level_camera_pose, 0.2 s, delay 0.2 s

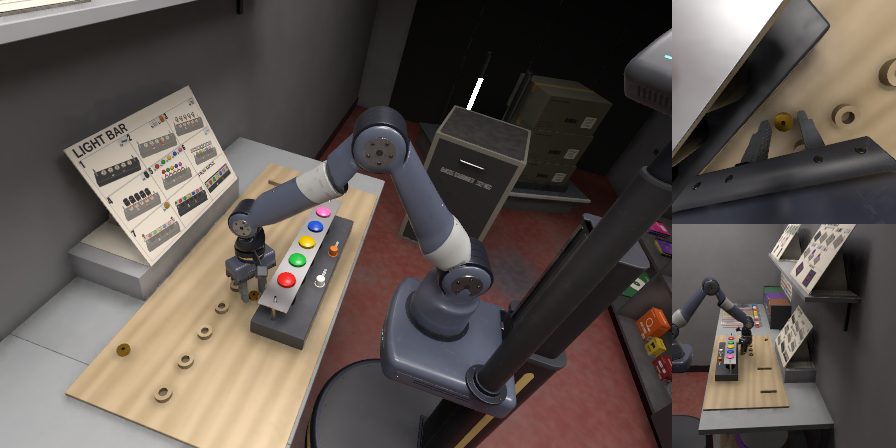R -78 765 617, 10 99 -10, -73 1 -69, 40. Base. Camera 795, 11 63 77, 99 -17 0
R480691404510599490427501431040 B500500500

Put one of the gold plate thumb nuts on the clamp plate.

R480691404510599490427501431000
